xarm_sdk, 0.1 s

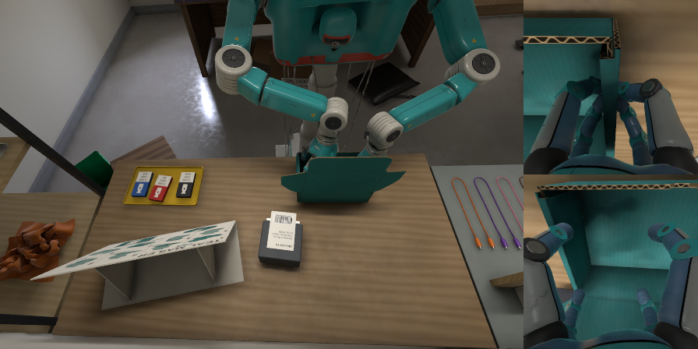R 479 -84 94, 12 -12 -99, 74 67 1, 100, tips 0 -57 123, 57 0 123, 0 57 123, -58 0 123. L 483 82 38, 11 -1 -99, -67 73 -8, 10, tips 0 11 121, 12 0 122, 0 -12 123, -12 0 122. Base. Camera 935 -213 810, -52 -6 -85, 0 100 -7
right.set_servo_cartesian([479.0, -84.4, 93.9, 179.1, 9.7, 131.8])
right.set_gripper_position(677)
right.move_thumb(0.0, -57.2, 123.2)
right.move_index(56.9, 0.0, 122.9)
right.move_middle(0.0, 56.7, 123.3)
right.move_ring(-57.6, 0.0, 122.7)
left.set_servo_cartesian([483.1, 82.0, 37.5, -175.3, 4.2, -137.1])
left.set_gripper_position(66)
left.move_thumb(0.0, 11.4, 121.0)
left.move_index(11.8, 0.0, 122.5)
left.move_middle(0.0, -11.8, 122.6)
left.move_ring(-12.1, 0.0, 122.3)
base.move(0.0, 0.0, 0.0)

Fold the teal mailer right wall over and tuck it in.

right.set_servo_cartesian([477.6, -100.3, 95.4, 183.8, 3.7, 132.4])
right.set_gripper_position(679)
right.move_thumb(0.0, -57.3, 123.2)
right.move_index(57.0, 0.0, 122.8)
right.move_middle(0.0, 57.0, 123.3)
right.move_ring(-57.3, 0.0, 122.7)
left.set_servo_cartesian([483.4, 83.3, 33.1, -175.7, 4.2, -137.3])
left.set_gripper_position(1)
left.move_thumb(0.0, -9.8, 105.9)
left.move_index(-22.1, 0.0, 92.7)
left.move_middle(0.0, 23.2, 92.6)
left.move_ring(22.0, 0.0, 93.3)
